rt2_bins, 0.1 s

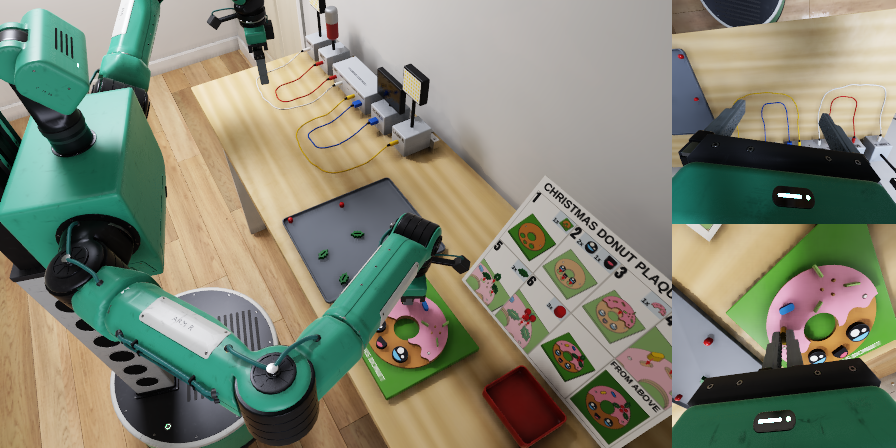R 630 -280 53, -1 0 -100, -23 -97 0, 8. L 421 353 260, 0 0 -100, 0 100 0, 110. Base. Camera 425 -756 925, 9 63 -77, 98 -20 -6

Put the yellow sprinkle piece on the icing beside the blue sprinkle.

0 128 128 127 118 120 128 255 128 128 128 128 128 128 0 128 128 128
